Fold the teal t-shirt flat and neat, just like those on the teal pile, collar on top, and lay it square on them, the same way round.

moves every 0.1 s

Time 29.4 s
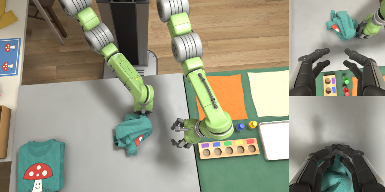C571 R500791328500600500600500497000t518493647i518506648m482509649r482490649e452712388 L535742288457590501503500600037t518527646i518474646m482474646r482526646e539688361

Rt500507499m500496498r500504498
Ri500496498m500493497r500506497
Rt500513493i500481490m500479490r500521490
Rt500523486i500467479m500465479r500535479
Rt500532478i500455465m500453465r500547465
Rt500532478i500454463m500453463r500548463
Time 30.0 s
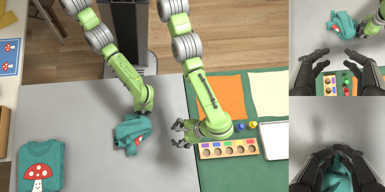C571 R499791328500600500600500497000t518496647i518505648m482507648r482490648e452712388 L535742288457590501503500600037t518527646i518474646m482474646r482526646e539688361

Rt500531478
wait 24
R499498502498500499500 L490499500
R498495503495500497500 L480499498
R497492504492500494500r500548463 L468500496
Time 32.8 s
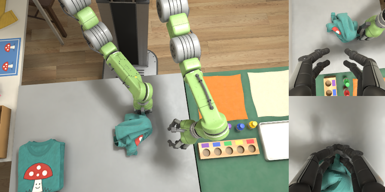C571 R499790328502600496600498497000t518496647i518505648m482507648r482490648e450714390 L532742287457590501503500600037t518527646i518474646m482474646r482526646e537688361

R496491506490500493500 L459502495
R496491506489500493500 L456504496
R497491505488500492500 L458504496
R498493504488500492500 L459505496
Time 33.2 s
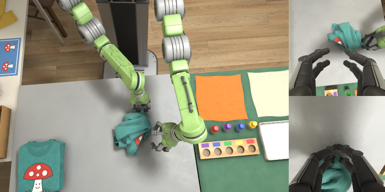C571 R498786330514597479599485499000t518496647i518505648m482507648r482491648e441720402 L512744284458591501503500600037t518527646i518474646m482474646r482526646e529690360

R498495504488500492500 L460506497
R497496504490500493500 L461508498500500499500
R497497504491500494500m500453463 L461510499
R497498503492500495500 L461513500499500499500
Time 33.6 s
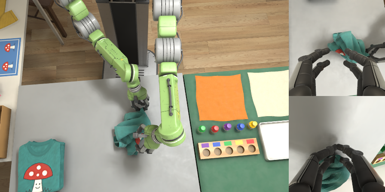C571 R498784331523591465597476501000t518496647i518505648m482507648r482491648e434724411 L495748283459591502503499600037t518527646i518474646m482474646r482526646e522690359

R497499503492500495500 L462516500499500498500
R497498503492500495500 L463519500
R497499503493500495500 L464521500499500499500
R497499502493500495500 L465524500499499499500
